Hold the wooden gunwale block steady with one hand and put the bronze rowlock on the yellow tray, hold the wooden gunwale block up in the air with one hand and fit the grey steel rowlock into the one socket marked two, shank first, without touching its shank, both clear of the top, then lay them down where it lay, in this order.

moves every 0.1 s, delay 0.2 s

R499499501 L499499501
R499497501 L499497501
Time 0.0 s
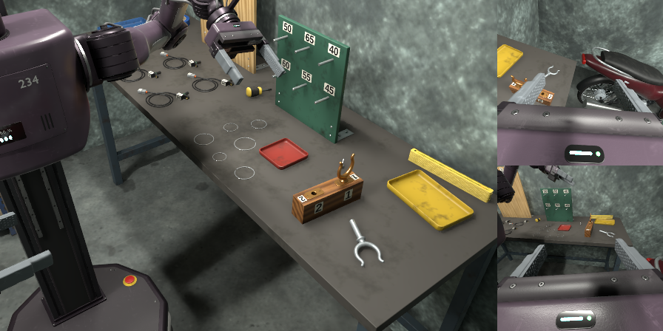C538 R424627371572513568570493428110e307633363 L510612465552548429428479434110e449627565

R499490501e501491500 L499490501e501490500
R499482501e501482500 L499482501e500481500
R499476501e501477499 L499476501e502476500
R499475501e501478499 L499474501e504476499
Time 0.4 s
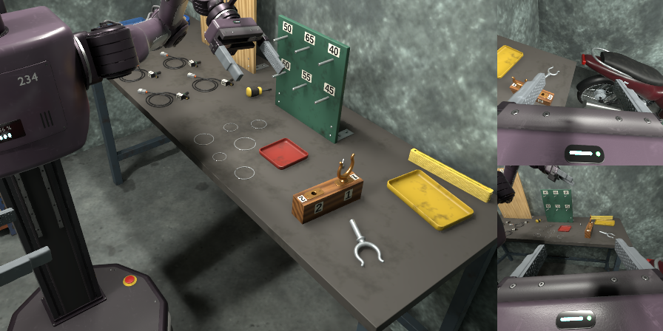C538 R424621371572513568570493428110e307629363 L510607465552548429428479434110e449623565

R499475500e501479499 L499475500e504477499
R499479500e501480499 L499480500e501479500
R499483500e501482500 L499483501e499482500
R499489501e500484501 L498488501e496486500
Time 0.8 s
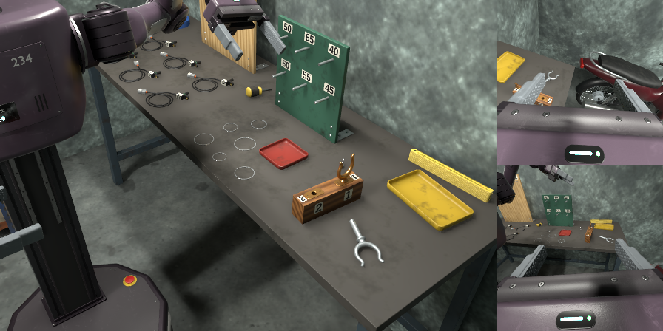C538 R424611371572513568570493428110e307620363 L511597465552548429428479433110e450613565

hold
hold
hold
R499498500
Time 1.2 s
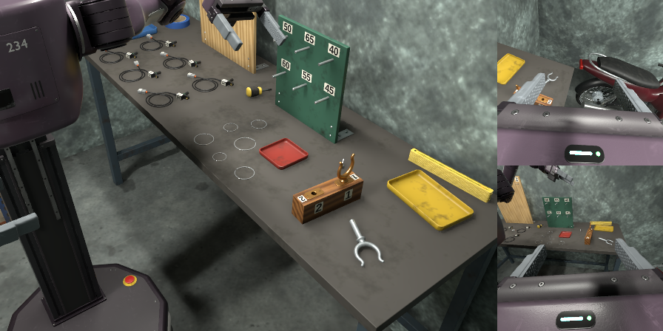C538 R424610371572513568569493428110e307616363 L510595465552548429428479434110e448609565

hold
L499499501
L501501499499499502500
L505504496498498505500
L510508493497497508500e517495495
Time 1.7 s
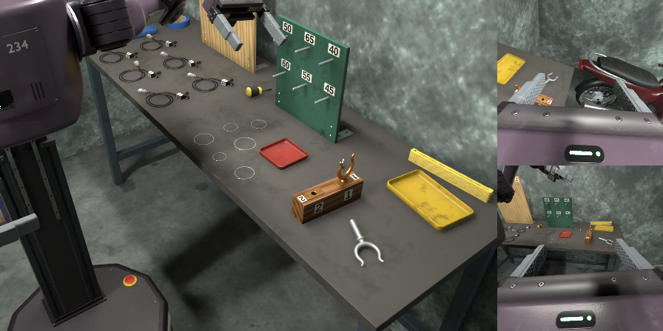C538 R424609371572513568570493428110e307616363 L510595465552548429429478433110e449609565

L514513490497496512500e525496492
L518519487497494516500e529493490
L521526484497491519500e531490488
L522534482499488521500e534489485
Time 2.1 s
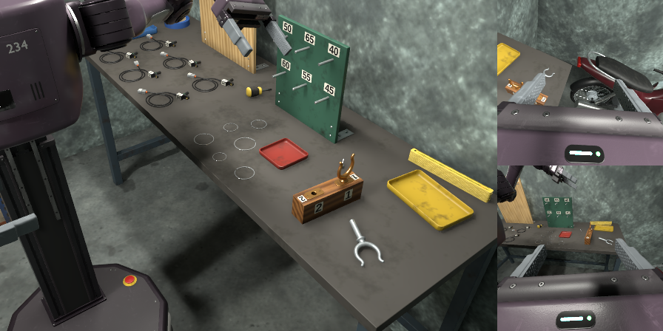C538 R424609371572513568569493428110e307616363 L516600461548553430437465431110e458607562

L522543480502486522500e537487481
L522552480505485522500e538487477
L521560483508482521500e538487473
L519565489511480519500e537488468
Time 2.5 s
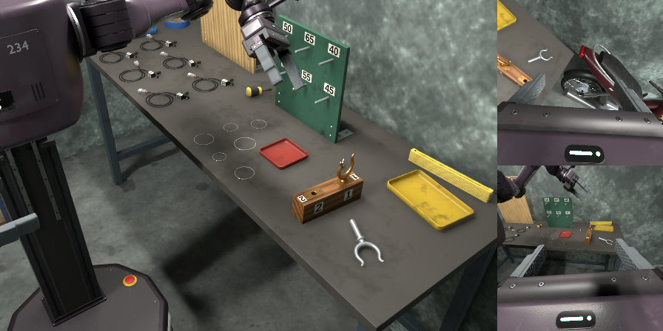C538 R424609371572513568569493428110e307616363 L526617452540568438465449422110e474602554

L516568495514479516500e536487465
L515567503517478511500e533486462
L514565511519478506500e530488460
L515557517519479501500e526490458
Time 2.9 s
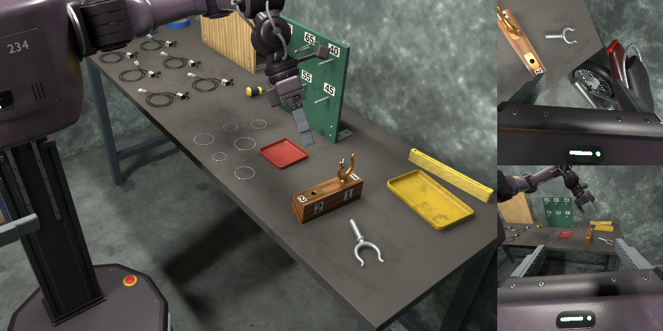C538 R425610371572513568569493428110e307616363 L535647448534587464505460408110e489596539

Re502500499 L516548523519481497500e522490460
L517538526518483493500e518490461
L519526526516486490500e515491463
L517518525514489490500e511493468
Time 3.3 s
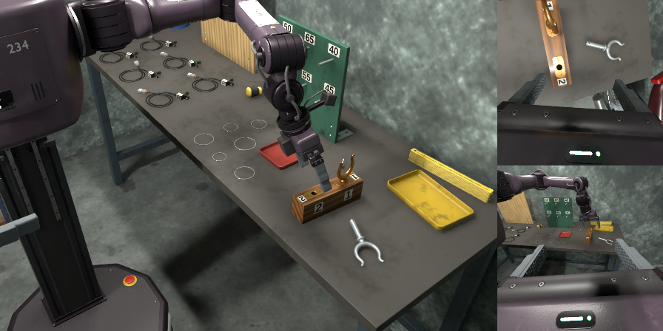C538 R425610371572513568569493428110e307616364 L543671456539592501534487407110e498592523

L516510521512491490500e507495473
L513505517509494490500e506496477
L509502512506496493500
L505499507503498496500
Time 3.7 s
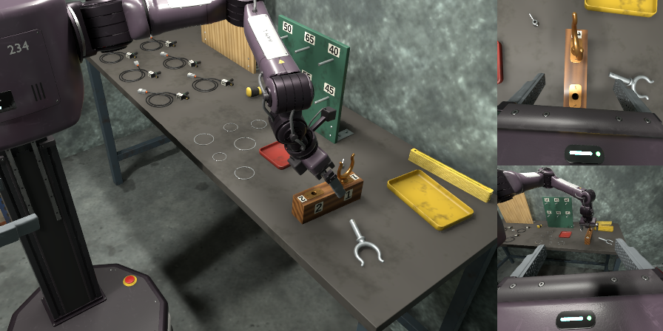C538 R425609371572513568570493428110e307616364 L551679466550583526548499412110e502590512

L501499503502499498500
hold
L499499500
hold
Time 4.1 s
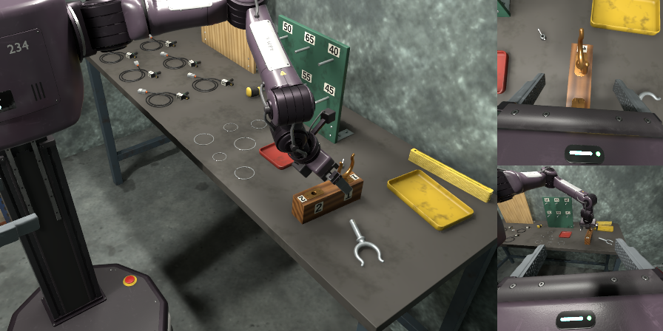C538 R424609371572513568570493428110e307616364 L553679468553579531550500414110e502589509

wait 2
L498498501
hold
L498498501
hold
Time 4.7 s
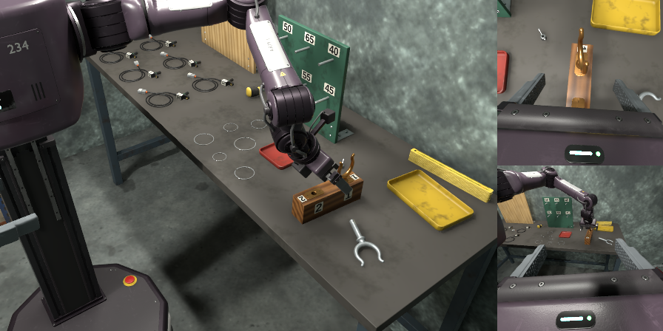C538 R425609371572513568570493428110e307616364 L553679468553579532550500414110e502589510

hold
L500502501500500500465
L501506502
L503512502
L504517503
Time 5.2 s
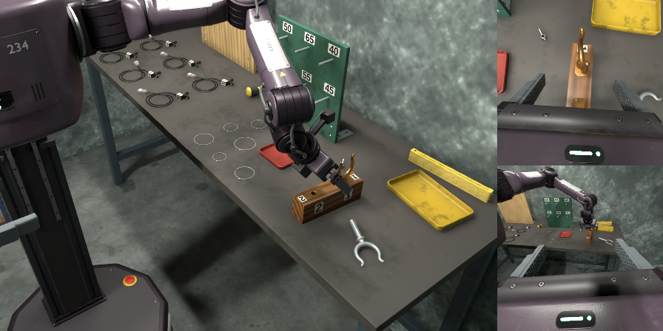C538 R424609371572513568570493428110e307616364 L553680469553579532550501414110e502590509

L504519503
L504520503
L503519503e502511495
L502517503e502512497
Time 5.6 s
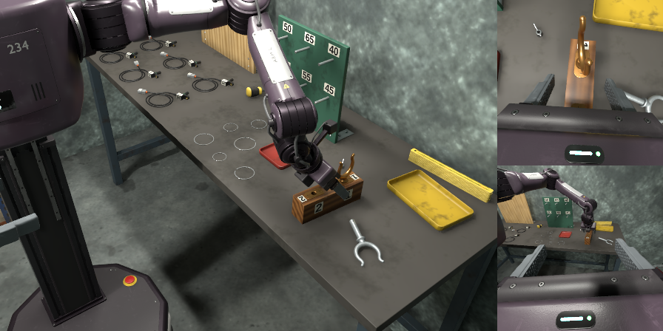C538 R425609371572513568570493428110e307616364 L556689470553579532551501414075e503592507

L502512503e500509497
L501507501e501507498
Le501504499
hold
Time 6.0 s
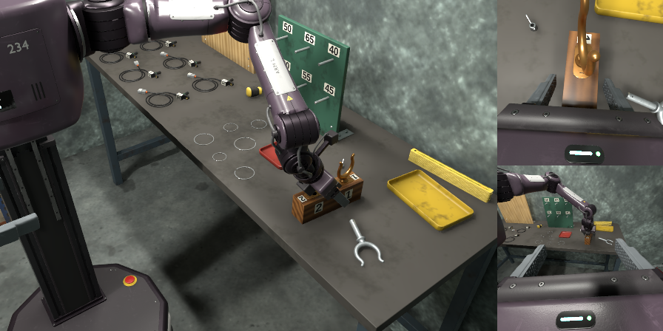C538 R425610371572513568570493428110e307616364 L557696470553579532551501414075e503596506

hold
L499499501500500500460
L499499500500500499460
L499499500500500499460
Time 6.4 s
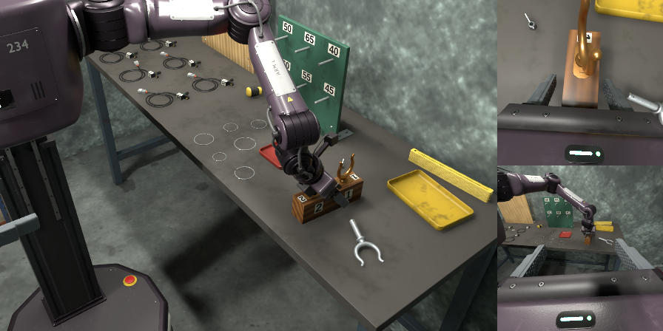C538 R424609371572513568570493428110e307615364 L557695470553579532550501414075e503597507

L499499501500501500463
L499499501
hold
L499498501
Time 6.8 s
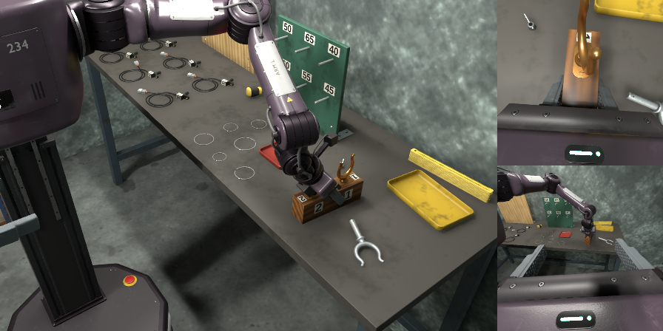C538 R425609371572513568570493428110e307615364 L557695470554578531550500413045e503597507

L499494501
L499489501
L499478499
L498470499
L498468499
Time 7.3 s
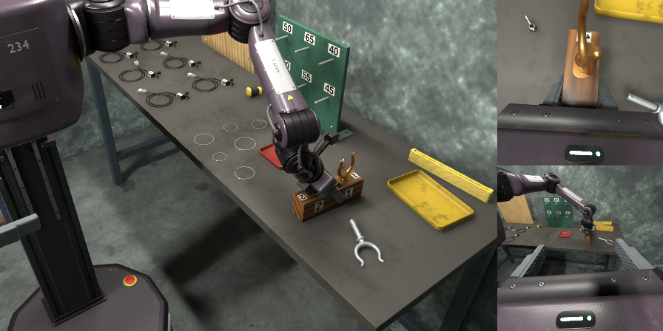C538 R425609371572513568570493428110e307615364 L557693471553579531550501413045e503596509

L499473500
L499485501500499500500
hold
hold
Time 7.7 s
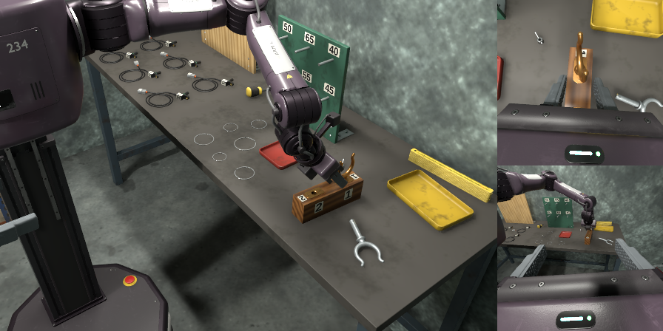C538 R424609371572513568569493428110e307615364 L557681470554578531550500413033e502593513

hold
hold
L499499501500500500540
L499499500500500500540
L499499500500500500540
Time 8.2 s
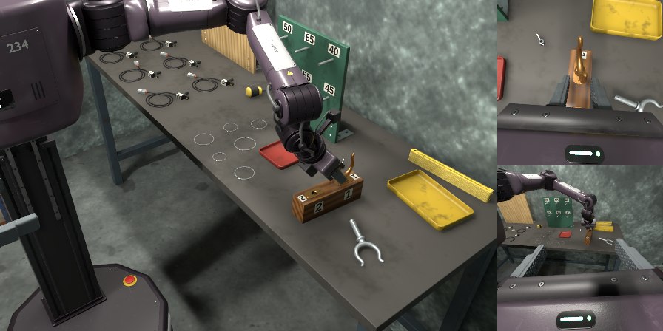C538 R424609371572513568570493428110e307615364 L557681470553579531550500414033e502593512

L499499500500500500540
L499499501500500500540
L498498501500500500531
hold
L499499500
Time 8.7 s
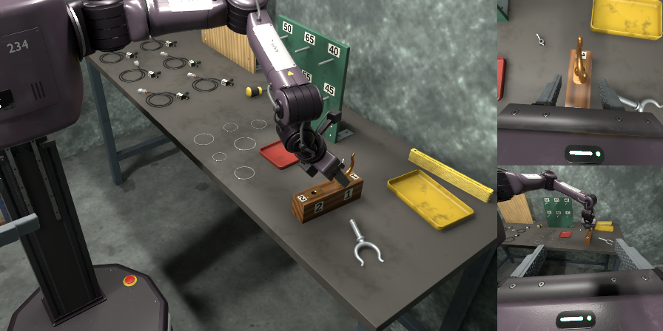C538 R425609371572513568570493428110e307615364 L557680470553579532550501414073e502593512

L499501500
L499504500
L499508501499500501500
L498514501498500502500
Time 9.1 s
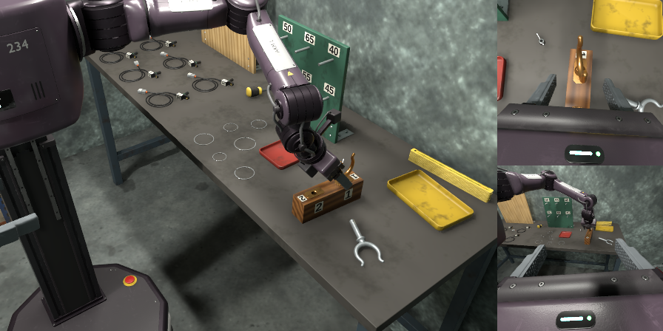C538 R425609371572513568570493428110e307615364 L557682470553579531550500414075e502594512

L498518501498500502500
L498520501498500503500
L498520501498500503500
L499519500498500503500
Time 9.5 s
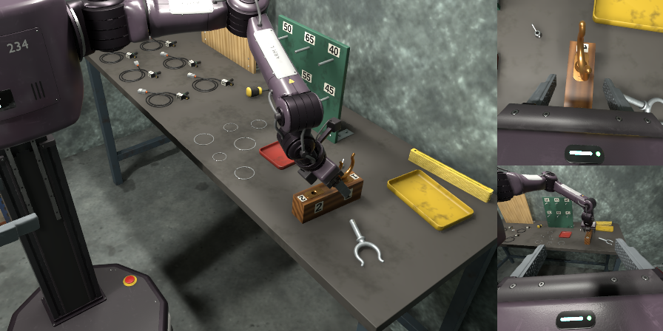C538 R425609371572513568570493428110e307615364 L557691471550582529551500414075e502595511

L498515500
L498510501499500501500
L499505500
hold
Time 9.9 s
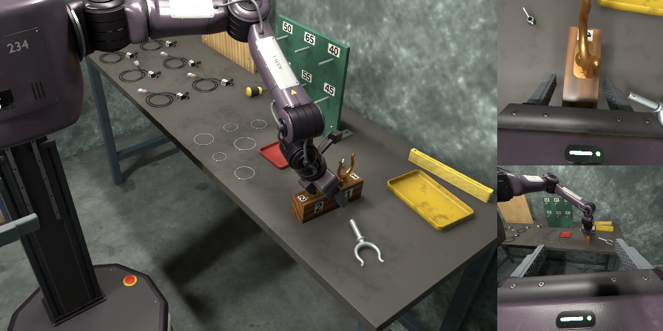C538 R425609371572513568570493428110e307615364 L556697471547583528551500414075e502597510

hold
L498499501500500500460
L499499501500500500460
L499499500500500500460
hold
L499498500500500500460
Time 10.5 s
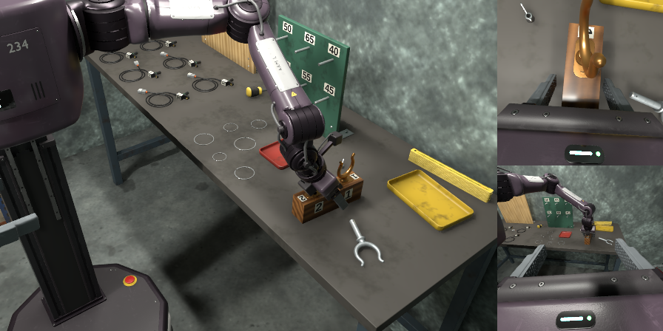C538 R425609371572513568570493428110e307615364 L556697470547584528551500414065e502597510

L499498501500500500472
hold
hold
L499499501500500500500
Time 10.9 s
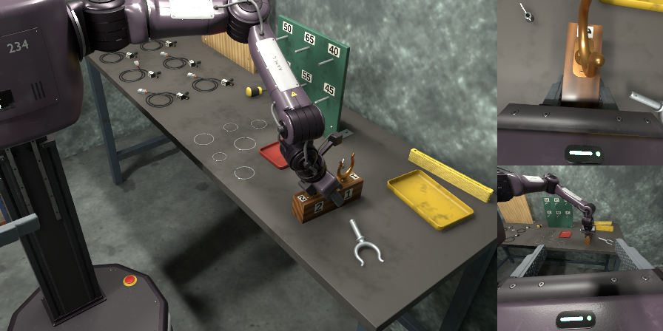C538 R425609371572513568570493428110e307615364 L556697470547584527551500414045e502597510

L499498501
L499496501
L499492501
L499486500
L498477499
L497469499
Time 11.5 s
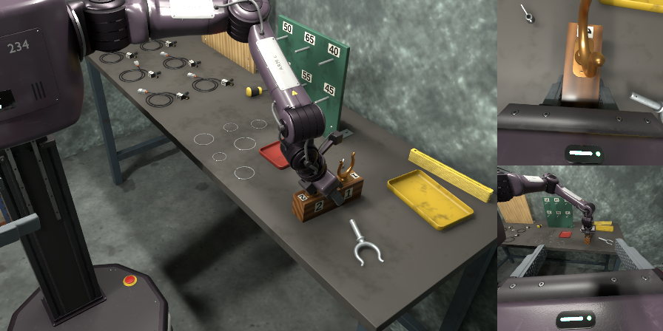C538 R425609371572513568570493428110e307616364 L557695471547584528551500414045e502597511

L498468500
L499473501
L499484500
hold
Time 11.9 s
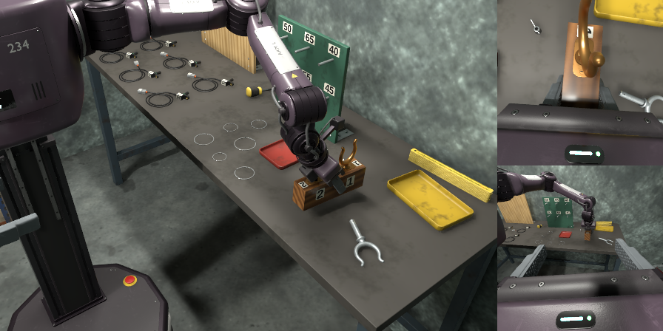C538 R425609371572513568570493428110e306615364 L556683471547584527550500414045e501594515

hold
hold
R504503504499502500465 L496494495499501500500
R513509509498504501500 L493490489498503501500
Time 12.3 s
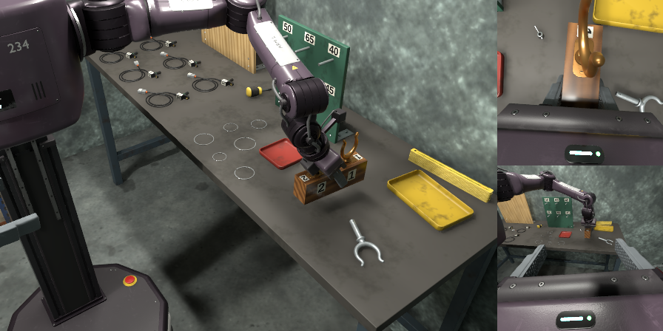C538 R425609371572513568570493428110e307615364 L557682471547584528551500414045e501594515

R526517515497508501500 L490484479497505502500e502493493
R538524519496511502500 L486480469495507503500
R544528522495513502500 L484478462494508504500
R545530523495514502500 L482479460494509504500
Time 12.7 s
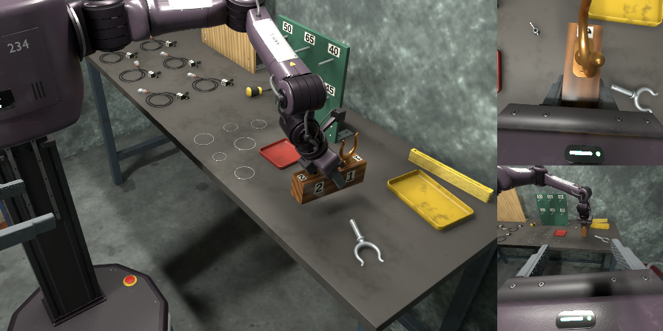C538 R434615376577517561563491423083e311620364 L554678464546586521545498411045e501592514

R545529523495514502500 L481481458493510504500
R546529523495514503500 L480484457493510505500
R546529524494514503500 L480487455493510505500
R545530524494515502500 L480490455492510505500
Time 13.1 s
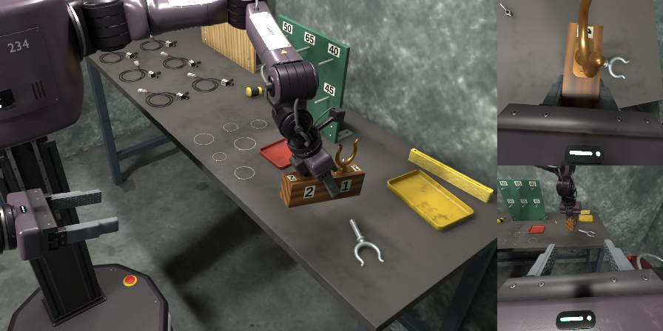C538 R455628386587524543547487413075e323630364 L546671446542591506533491406045e502590510

R545530523495515502500 L480495455492510505500e503495480
R544530523495514503500 L480499456492510505500
R544529523494514503500 L481501458493510504500
R544528523494514503500 L482504462494509504500
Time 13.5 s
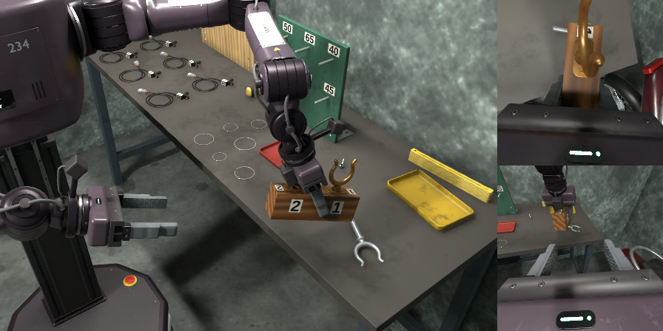C538 R476642396593530522528482406075e341640369 L538668425534594490519483403045e504589503

R540526522495513502500 L485504468494507503500
R533523519496511502500 L488504476495505502500
R522516513497508501500 L490501484497504502500
R512508507498505500500 L493499491498502501500
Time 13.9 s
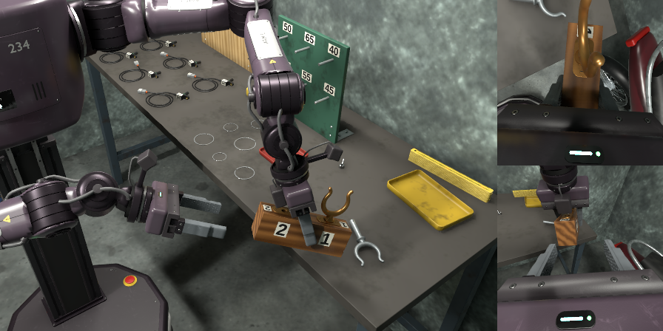C538 R496654405594535502511475404075e360645378 L532671409526594478508475404045e504590496

R504504503 L496497496
hold
hold
hold
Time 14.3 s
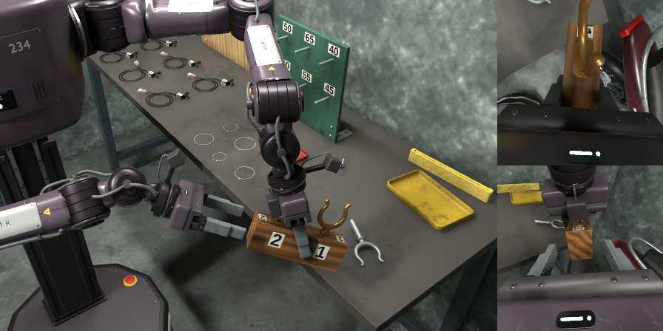C538 R501658408593535495505473404075e364646381 L530672405524594475506473404045e504591495

hold
hold
R497498501
hold
R497498500
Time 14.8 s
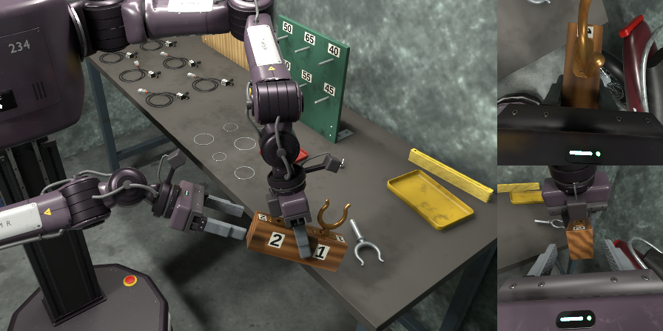C538 R501657408593535495505473404075e364646381 L530672406524594475506473404045e504591495

hold
hold
hold
R501500501
R504501500
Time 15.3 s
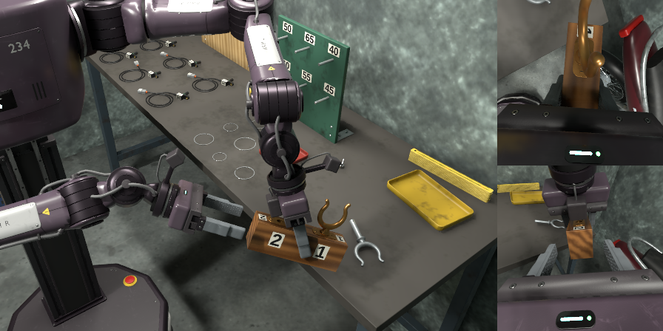C538 R501657408593535495505473404075e364646381 L530672405524594475506473404045e504591495

R509503500499499500500
R514505500
R517506500e517499510
R518506499e518498511
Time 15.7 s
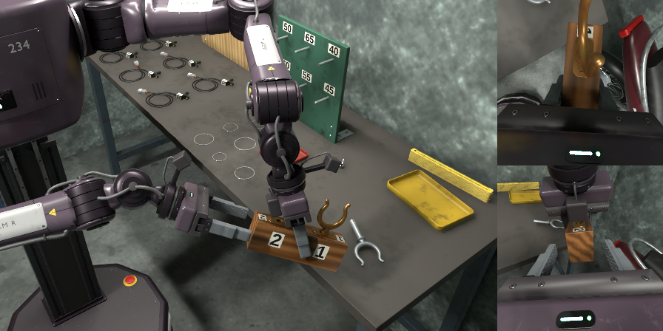C538 R505659408593536496506472404075e368645382 L530672405524594475506473404045e504591495

R518506499e519496511
R518506499
R516506500500500500500
R513505500
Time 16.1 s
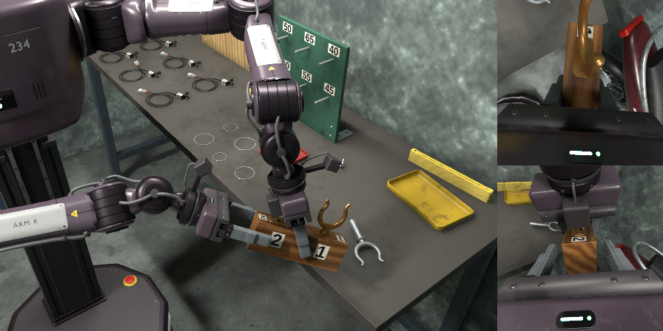C538 R515663407593536496506472404075e375644387 L530672406524594475506473404045e504590495

R509503500
R504501500
R500499500
hold
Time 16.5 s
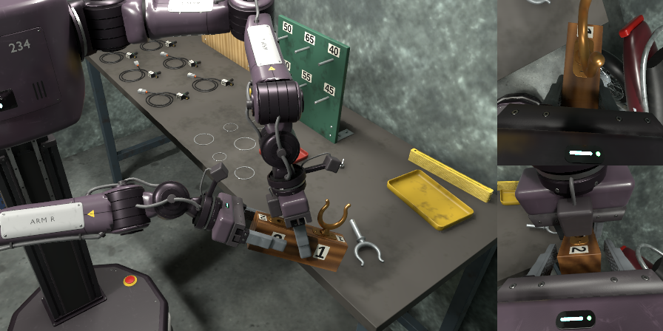C538 R520665407593536496506472404075e379642389 L530672406524594475506473404045e504590495

R498498500500500500460
R499499500500500500460
R499499501500500500460
R498499501
R498498501500500500471
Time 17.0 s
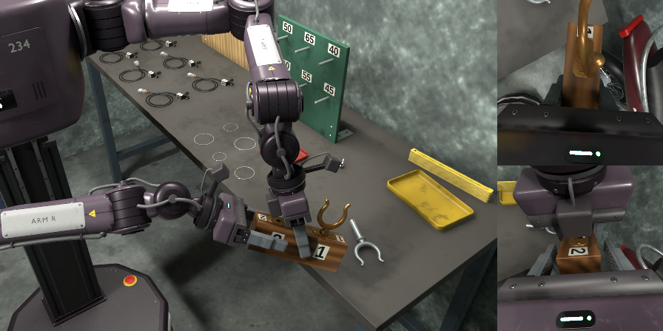C538 R520665407593536496506472404068e380642389 L530672405524594475506473404045e504590495

hold
hold
hold
hold
hold
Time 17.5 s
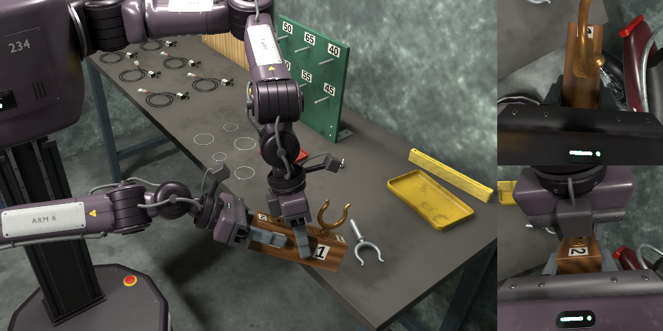C538 R520665407593536495506472404045e380642389 L530672405524594475506473404045e504590495

L498499500500501500530
hold
R498498501
hold
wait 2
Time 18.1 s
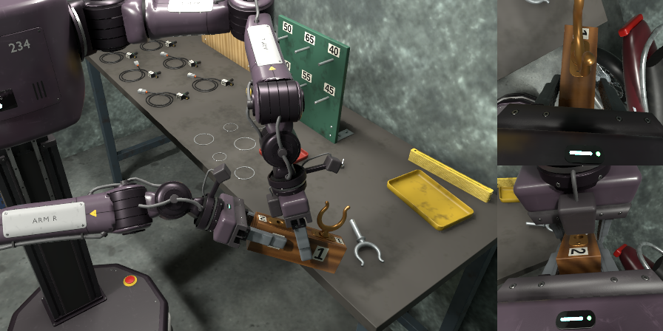C538 R520666407593538496506473404045e380642389 L530672405523594474505472404074e504590495

L498497502
L497493502
L496487503
L494481506
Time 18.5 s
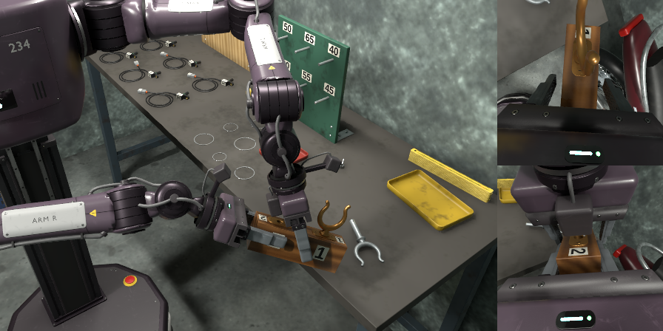C538 R520665407593537496506473404045e380642389 L530671406523594474505473404075e504590495

L491475507
L491470508
L493468510498502500500
L498467511495505499500
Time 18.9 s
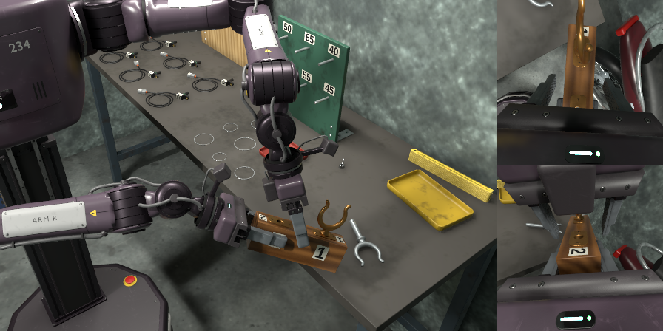C538 R520665407593537496506473404045e380642389 L527659409524594474504472404075e504588499

L506466513489511499500
L515465515481519499500
L521470517476524498460
L522477516474525498460
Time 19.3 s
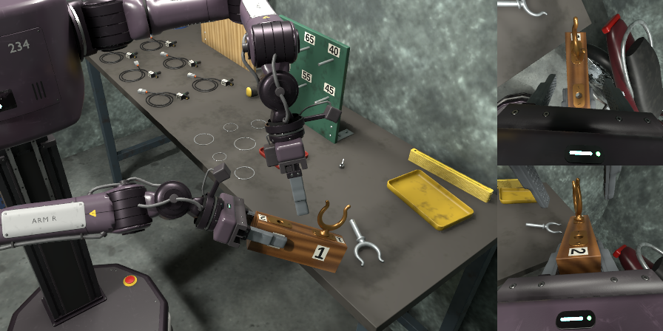C538 R520665407593537496506473404045e380642389 L530646414519587455488456411075e500589517

L522487511474526498460
L522499508474526498460
L521512505474525498470
L519522504474524497500
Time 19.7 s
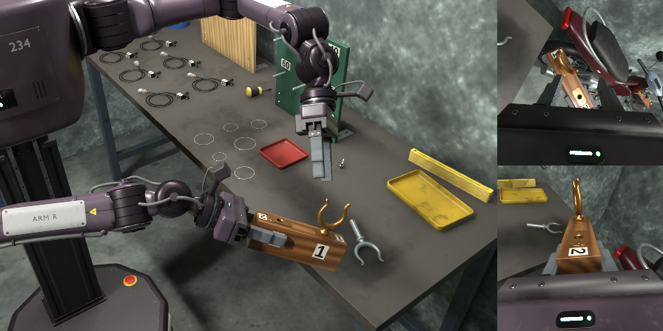C538 R520665407593537495506473404045e380642389 L542641419492559419455426450036e494594532

L516527504477521497500
R498497501 L511526503483517498500
L507523501487514499500
L503517500490510499500
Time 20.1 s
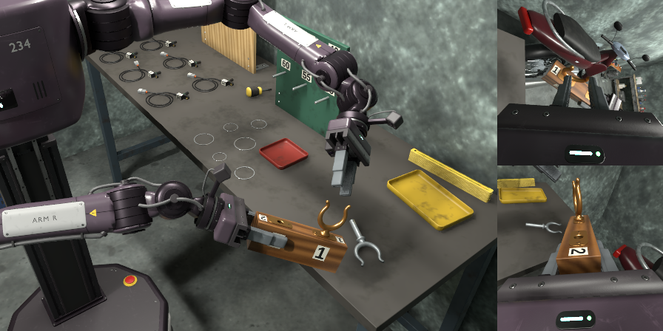C538 R520665407593537496506473404045e380642389 L549653420468533411443418491027e499597522

L500513501493507499500
L499507502496503500500
R498497501
hold
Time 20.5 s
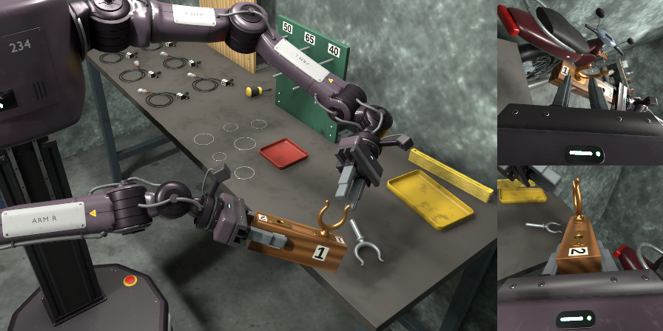C538 R520665407593537496506473404045e380642389 L550658421460525412443418503027e501606512

L498498500500500499500
hold
hold
L497499498
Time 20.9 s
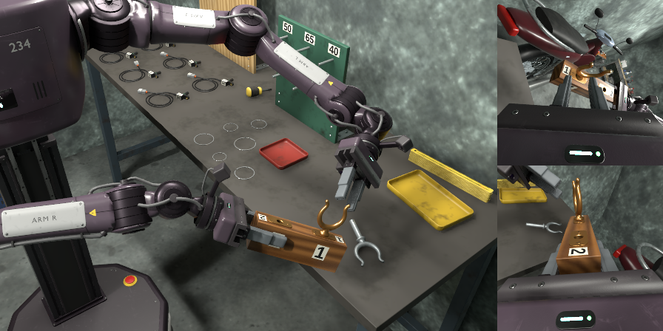C538 R520665407593537496506473404045e380642389 L550658421460525412442418503027e501606512

L496500496
L493502492500500501500
L491503488
L491504486
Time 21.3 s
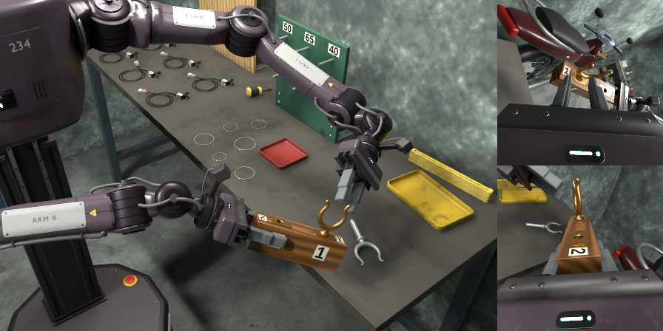C538 R520665407593537496506473404045e380642389 L549659418460525412443418503027e501607511

L492504486
L492503487499500500500
L492501489
L494500492
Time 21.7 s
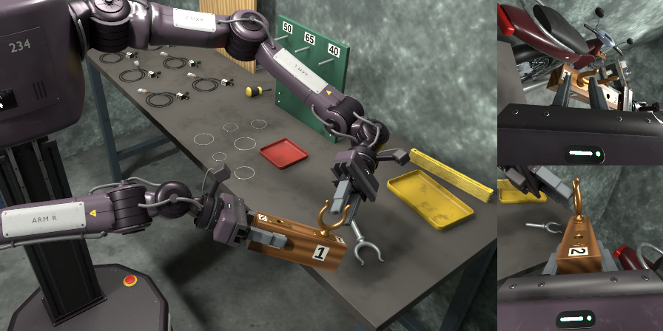C538 R520665407593537496506473404045e380642389 L546662412459524412443418504027e501609509

L495499495
L496499498
hold
L498498500500500500473
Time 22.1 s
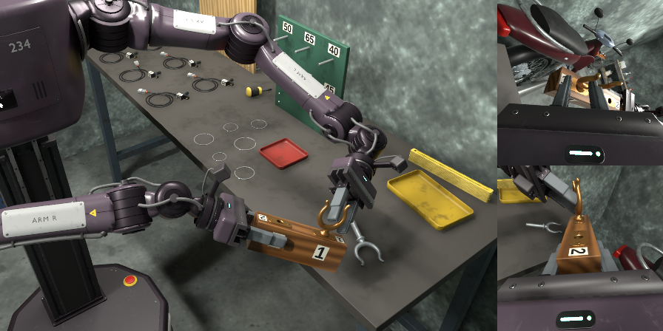C538 R520665407593537496506473404045e380642389 L545662410460524412443418504027e501609508

L498498500
hold
hold
hold
hold
